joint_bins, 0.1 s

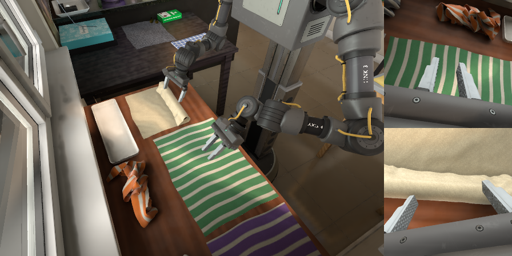R joints -2 13 -21 113 -13 -88 21, 433 -209 871, 35 -6 -93, 24 -96 15, 110. L joints 23 46 -48 120 -27 -66 85, 522 260 978, 71 -4 -71, -5 -100 0, 31. Torso joints 901. Camera 783 602 1606, -32 -57 -76, -86 51 -1

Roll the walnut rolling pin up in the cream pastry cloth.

128 130 126 126 129 131 130 255 128 128 128 128 128 128 128 71 128
